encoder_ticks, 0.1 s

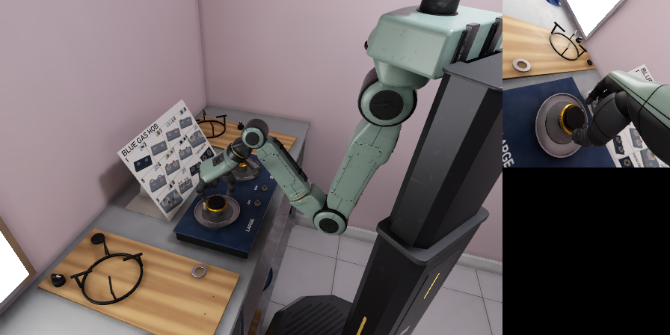R joints -35 3 135 12 -102 -30, 405 286 150, 17 -8 -98, 38 93 -1, 41, tips 20 15 149, 20 98 150, 8 53 90, -14 48 80. Torso joints 641. Base. Camera -322 630 865, 66 -44 -61, -54 -84 1
1646,2082,3587,2179,892,1707,41,20,15,149,20,98,150,8,53,90,-14,48,80,641,0,0,2048

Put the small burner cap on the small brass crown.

1677,2085,3595,2183,881,1706,41,20,15,149,20,98,150,8,53,89,-14,48,80,641,0,0,2048
